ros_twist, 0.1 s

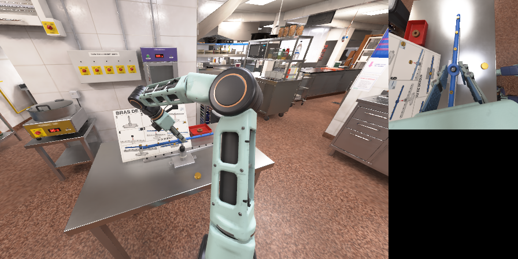R 508 -140 172, 4 -54 -84, -99 -11 2, 32. Base. Camera -3 88 552, 73 -45 -51, -52 -85 0

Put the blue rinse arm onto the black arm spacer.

twist: {linear: {x: 0.005, y: -0.007, z: 0.001}, angular: {x: 0.00, y: 0.00, z: 0.00}}
gripper: {position: 0.000}
cmd_vel: {linear: {x: 0.000, y: 0.000}, angular: {z: 0.00}}
